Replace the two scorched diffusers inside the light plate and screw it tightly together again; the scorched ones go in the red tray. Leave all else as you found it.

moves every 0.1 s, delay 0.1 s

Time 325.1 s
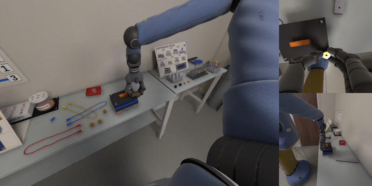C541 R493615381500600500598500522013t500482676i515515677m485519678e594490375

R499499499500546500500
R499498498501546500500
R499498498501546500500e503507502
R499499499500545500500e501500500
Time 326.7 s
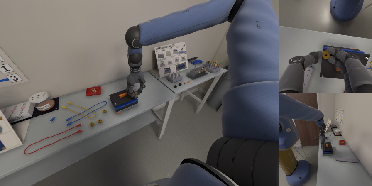C541 R495616381500600499412499452013t500481676i515514678m485518677e598499377

R498498499500546500500e504506501
R499498499501547500500
R499498499501547500500e503507502
R499499499500547500500e503504501
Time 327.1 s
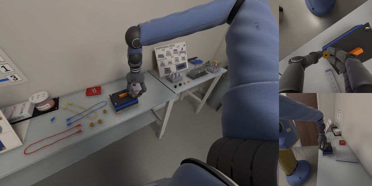C541 R495616381500600500402500522013t500481676i515514678m485518677e598501378

R499499499500547500500
R499498499501546500500e502506502
R499499499501537500500t500505499i500497499m500496499e502503501
R499499499500518500500t500501500i500499500m500499500e501498499
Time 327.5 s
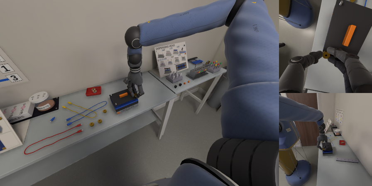C541 R494616381500600500441500581013t500481676i515514678m485518677e598502379

R500497499500503500500t500499500i500501500m500501500e501492496
R500497499500498500500t500497500i500503500m500503500e501489495
R500496499500488500500t500497500i500504500m500504500e501492496
R501496499500470500500e502494497
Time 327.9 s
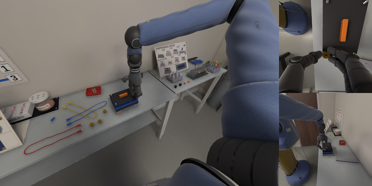C541 R494615381500600500453500588016t500479676i515515678m485520678e598499377

R501498500500458500500m500501500e502495497
R500499500500454500500t500500499
R499499499500453500500i500500499e501498499
R499498499500453500500
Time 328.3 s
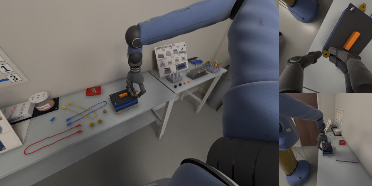C541 R494615381499600500413500549021t500477676i515519678m485522678e598496376

R500498500500453500500i500504500e501497498
R500499500500454500500t500499501
R499498500500454500500e500498499
R499498500500453500500m500501500
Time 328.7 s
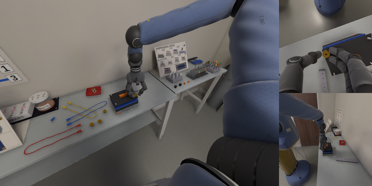C541 R495615381499600499402499479022t500477676i515521678m485522678e597494375

R499499500500454500500i500501500
R499499500500455500500
R499499499500455500500
R499499499501454500500
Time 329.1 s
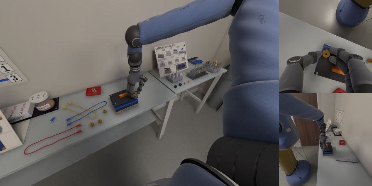C541 R494615382500600499439499420024t500476677i515522678m485523678e596493375

R498499499501453500500e498496499
R498498499500453500500
R498498498500454500500e497495498
R498499498500454500500
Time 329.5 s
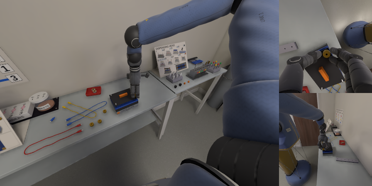C541 R494615382500600499507499400024t500476677i515523678m485523678e595491375

R498498498500453500500e497495498
R499498498500453500500
R499498498500453500500e498495498
R499499498500453500500
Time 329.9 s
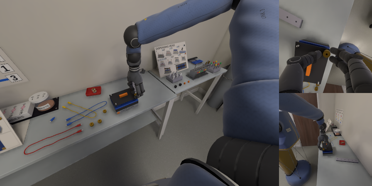C541 R493615382501600499571499430024t500476677i515523678m485523678e593488374

R499499498500454500500e498495498
R499499498500454500500
R499498497500453500500
R499498497500453500500e500495497
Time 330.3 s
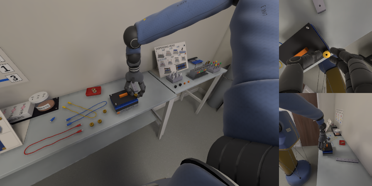C541 R493615382501600500600499494024t500476677i515523678m485523678e592485373

R500498498500454500500
R500498498500454500500e501495497
R500499498500453500500
R500499498500453500500e501496498
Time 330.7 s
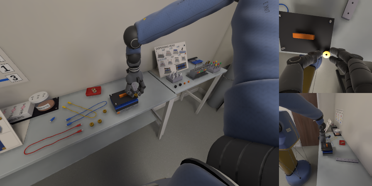C541 R493615381501600500579499562024t500476677i515523678m485523678e591482371

R501499498500454500500
R501498498500454500500e501495497
R500499498500458500500
R500498498500475500500
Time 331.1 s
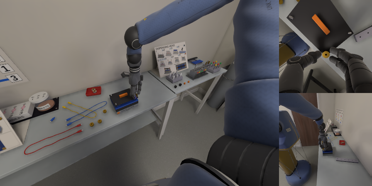C541 R494615381500600501518499598024t500476677i515523678m485523678e590480370

R500499498500492500500
hold
hold
R499499499500502500500t500505500i500496500m500495500
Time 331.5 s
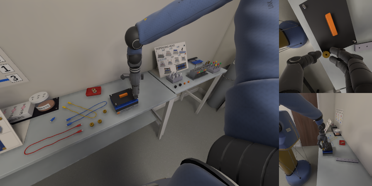C541 R494615381500600501496499600024t500476677i515523678m485523678e590479369

R499500499e504510504
R500500499500502500500t500505500i500496500e505512505
R500499499500503500500t500500499i500495500m500495500
Rt500499500m500495500
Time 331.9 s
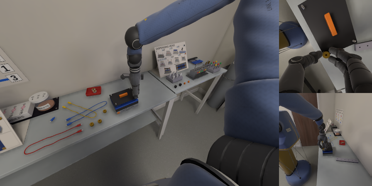C541 R494615381500600500498500600017t500479677i515519678m485519678e592481370

R499499498500505500500i500495500m500499500
R499499498500522500500t500502500i500499500m500499500
R499499498500538500500t500506498i500497499m500496498e501507503
R499499499500545500500t500509497i500495498m500492497
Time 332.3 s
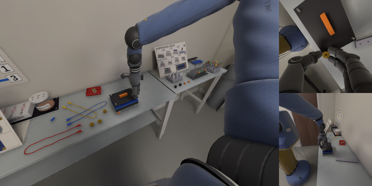C541 R494615381500600500515500599017t500478677i515516678m485519679e592482371

R498499499500547500500t500509496i500494497m500491496
R499499499500547500500t500509497i500493497m500491497e501506503
R499498499501546499500
R499498499501546499500
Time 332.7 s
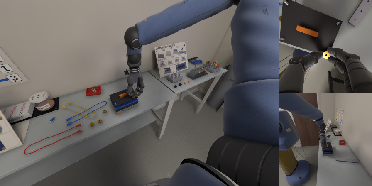C541 R493616381500600500576500565013t500481676i515515677m485518678e592485372

R499499499500547500500m500491497e504510504
R499498499500547501500
R499498499500547500500e504508503
R499499499500547500500
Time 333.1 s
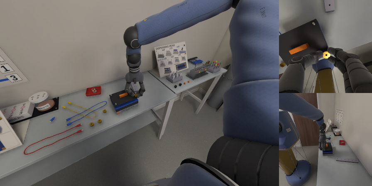C541 R493615381500600500600500499013t500481676i515515677m485518678e593488373

R499499499500546500500e503508503
R499498499500546500500
R499498499501547500500
R500499499501547500500e504508503
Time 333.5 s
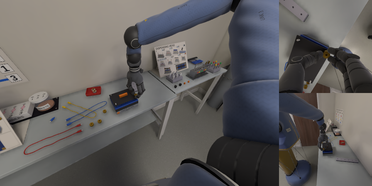C541 R494616382500600499575499433013t500481676i515515677m485518678e594490374

R499499499500546500500
R499498499500546500500e504508502
R499498499500547500500
R499499498500547500500e505508502
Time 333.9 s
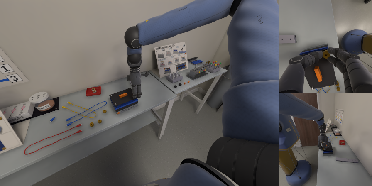C541 R494616382500600499512499401013t500481676i515515677m485517678e595493375

R499499499500546500500
R499498498501546500500e505507502
R499498498501547500500
R499499499500547500500e505508502
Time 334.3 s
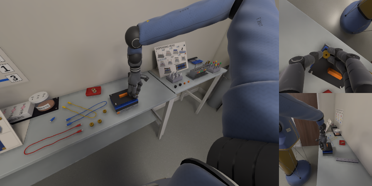C541 R494616382500600499444499417013t500481676i515515677m485517678e597496376

R499499499500547500500
R499498498500547500500e504508502
R499499498500546500500e504506501
R499499498501546500500
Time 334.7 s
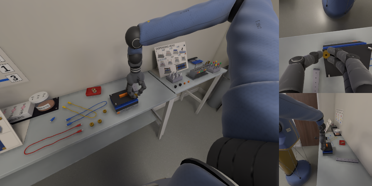C541 R495616381500600499403500476013t500481676i515515677m485517678e598498377

R499498498501547500500e504506502
R499499498500547500500
R498499498500546500500e503506502
R498498499500547500500
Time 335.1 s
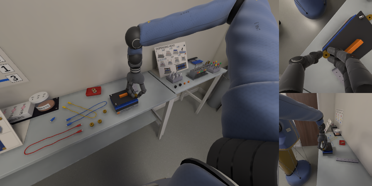C541 R495616381500600500411500546013t500481676i515514677m485517678e598501378

R499498498501545500500t500508497i500496499m500493498e503505501
R499499498501530500500t500503499i500498499m500497499e502499499
R499499499500510500500t500499500i500501500m500501500e501495498
R499497499500500500500t500498500i500502500m500502500e501492497
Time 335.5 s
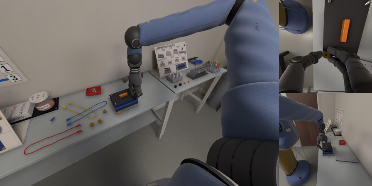C541 R494616381500600501454499589013t500481676i515515677m485517678e598501378

R500496499500496500500t500497500i500503500m500503500e501491496
R500497499500482500500t500496500i500504500m500504500e502492496
R500498499500464500500
R500498499500455500500t500499500i500504500e503497498
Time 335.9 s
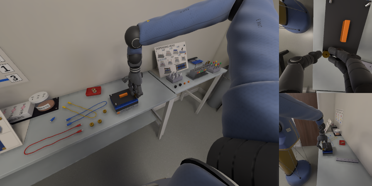C541 R494615381500600500444500583020t500477677i515518678m485520678e597496376

R501498499500453500500
R500498500500453500500e502497498
R500499500500454500500i500502501
R499499500500454500500e500496498
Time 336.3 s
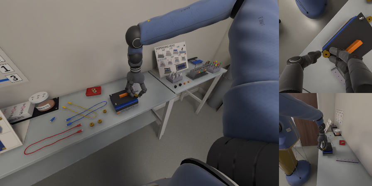C541 R495615381499600500403499526024t500476677i515521678m485523678e597494375

R499499500500454500500e501501500
R499498500500455500500
R500499500500455500500
R500498500500454500500
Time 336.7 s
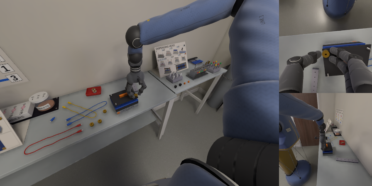C541 R494615382499600499410499457024t500476677i515523678m485523678e597494375

R499498499500453500500e497496499
R498499499501453500500
R498499499501454500500
R498499499500454500500e496495498
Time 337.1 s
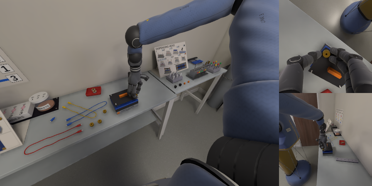C541 R494615382500600499461499408024t500476677i515523678m485523678e596492375

R498498499500453500500
R498498498500453500500
R499498498500454500500e497495498
R499499498500454500500
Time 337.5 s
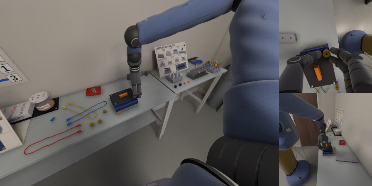C541 R494615382500600499532499405024t500476677i515523678m485523678e594490374

R498499498500453500500e497495498
R499499498501453500500
R499498498501454500500e498495498
R499498497500454500500
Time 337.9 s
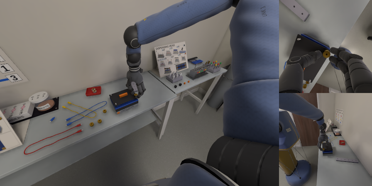C541 R493615382501600500586499450024t500476677i515523678m485523678e592486373

R499498497500453500500e499495498
R499499498500453500500
R500498498500453500500e499495497
R500499498500454500500
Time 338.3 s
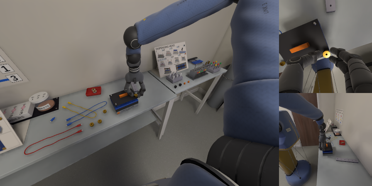C541 R493615381501600500598499519024t500476677i515523678m485523678e591483372

R500498497500454500500e500496497
R500498497500453500500
R500498498500453500500e500496497
R501499498500454500500
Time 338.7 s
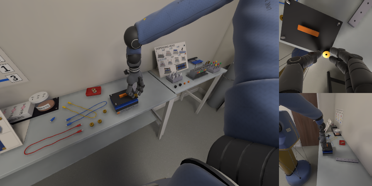C541 R493615381500600501561499579024t500476677i515523678m485523678e590480370

R501499498500454500500e500496497
R500499499500464500500
R500498499500483500500
hold
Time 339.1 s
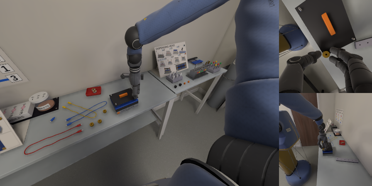C541 R494615381500600501500499600024t500476677i515523678m485523678e590478369

hold
R499499498
hold
hold
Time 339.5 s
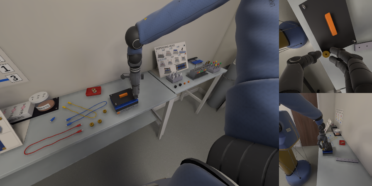C541 R494615381499600500496500600024t500476677i515523678m485523678e590478368

hold
R499499498
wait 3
R499500499500501500500t500505500i500494500m500494500e502506503
R499500499500502500500e504511505
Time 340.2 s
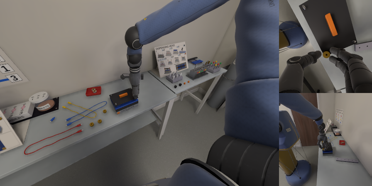C541 R494615380500600500497499600024t500476677i515523678m485523678e590478369

R500500499500502500500t500505500i500494500m500494500e504509504
R500499498500502500500t500502500i500494499m500500499e502505502
R499499498500502500500t500500499i500494500
R499499498500505500500t500502499i500498499m500497499
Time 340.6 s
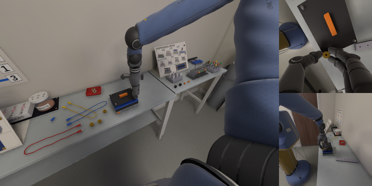C541 R494615380499600500500500600016t500480677i515517679m485519679e591480370

R499498499500521500500t500505498i500497498m500492498
R499499499500538499500t500508498i500496498m500490498
R499499499500545499500i500495498e500506504
R498499498501547500500t500508497i500495498m500491497
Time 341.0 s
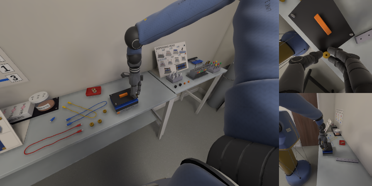C541 R493616381500600500531500595013t500481676i515515678m485519678e591482371

R499499498501547500500t500509497i500494498m500490497e503508504
R499499499500546500500m500489496
R499499499500546500500e503508504
R499499499500547500500
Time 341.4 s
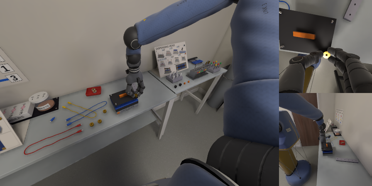C541 R493616381501600500586499551012t500482676i515515678m485519679e591484372

R499499498500547500500e504509504
R499499498500546500500
R499499498500546500500e504508503
R499499498500547500500
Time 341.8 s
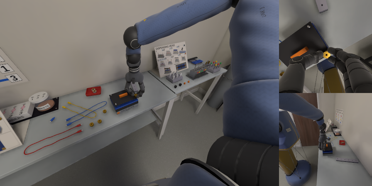C541 R493616381501600500598499482012t500482676i515515678m485518679e592487373

R499499498501547500500
R499499498500546500500e504508503
R499499498500546500500
R499499498500547500500e505509503
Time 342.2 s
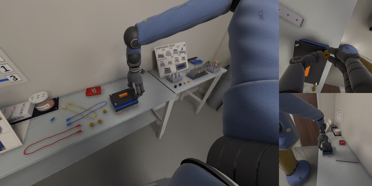C541 R494616382501600499562499421012t500482676i515515678m485518678e593490374

R499499498500547500500
R499499498500546500500e505508502
R498499498501546500500
R498499498501547500500e505509503
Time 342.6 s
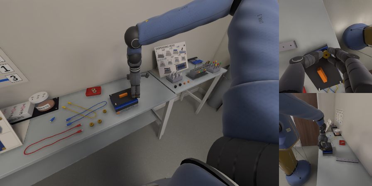C541 R494616382500600499495499400012t500481677i515515678m485518678e595493375

R498499498500547501500
R498499498500546501500e506509502
R499499498500546500500
R498499498500547500500e503507502
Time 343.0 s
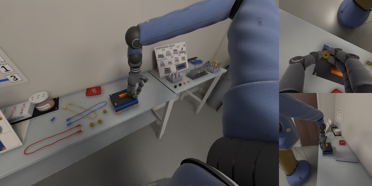C541 R494616381500600499430499428012t500481677i515514678m485517678e597496376

R498499498500547500500
R498499498500546500500e504506501
R498499498500546500500
R498499498501547500500e504507502
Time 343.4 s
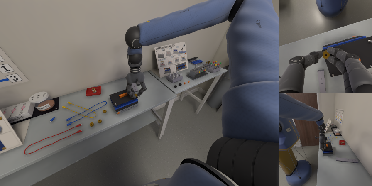C541 R495616381500600499400500492012t500481677i515514678m485517678e598498377

R498499498501547500500
R498499498500546500500e503506502
R498499498500546501500
R499499498501545500500t500509497i500497499m500493498e503506502
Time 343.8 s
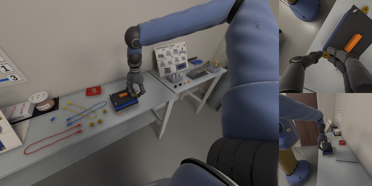C541 R494616381500600500420500560012t500481677i515514678m485517678e598499378

R499499498500530500500t500504499i500499500m500497499
R499499498500510500500t500499500i500500499m500500499
R499498499500500500500t500497500i500501500m500501500
R499496499500496500500t500496500i500503500m500502500
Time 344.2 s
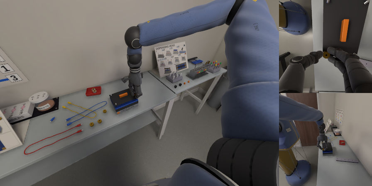C541 R494616380500600500453500588014t500481677i515515678m485519679e598501378

R500496499500482500500t500496500i500504500m500503500
R501497499500464500500t500496500i500508500m500504500e503497498
R500498499500455500500t500498500i500506500
R500499499500453500500m500501500e502497498
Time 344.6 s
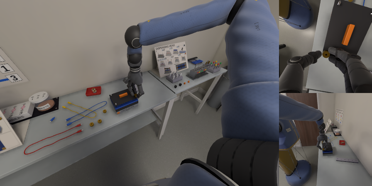C541 R494615381500600500430500571022t500476677i515519678m485522678e598500378

R500500500500454500500
R500498500500454500500e502498498
R500498500500453500500
R499499500500453500500e500496499
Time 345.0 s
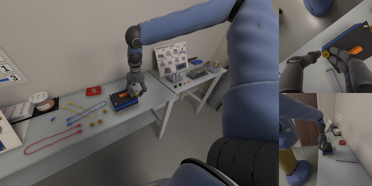C541 R494615381499600500400499507025t500475677i515523678m485523679e598498377

R499499500500453500500
R499498500500454500500e499496498
R499499500500454500500
R499498499500453500500e499497499
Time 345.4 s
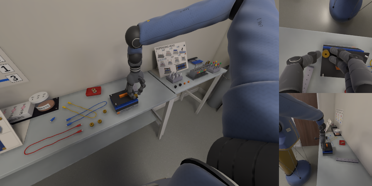C541 R494615382500600499421499439025t500475677i515523678m485523679e597496376

R499499499500453500500
R498499499501454500500e498495499
R498499499500454500500
R498498499500453500500e498495498
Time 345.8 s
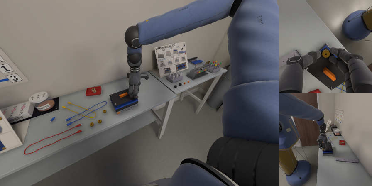C541 R494615382500600499481499402025t500475677i515523678m485523679e596493375

R498498499500453500500
R498498498500453500500e498495498
R499499498500454500500
R499499498500454500500e499497499
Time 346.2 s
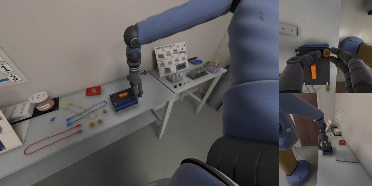C541 R493615382501600499551499414025t500475677i515523678m485523679e594490375

R499498498500453500500
R499498497500453500500e499494497
R499499497500454500500
R499498497500454500500e500495498
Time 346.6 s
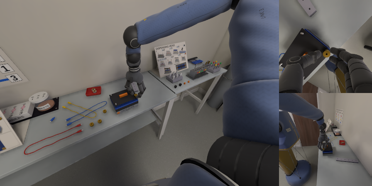C541 R493615381501600500595499469025t500475677i515523678m485523679e592487373

R499498498500453500500
R499499498500453500500e500496498
R500499498500453500500
R501498498500454500500e502495497
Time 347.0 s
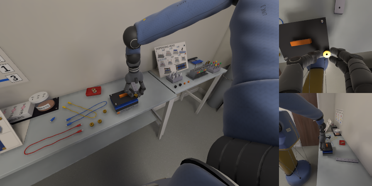C541 R493615381501600500592499540025t500475677i515523678m485523679e591485372

R501498497500454500500
R500499497500453500500e501496497
R500499498500453500500
R500498499500454500500e501496497
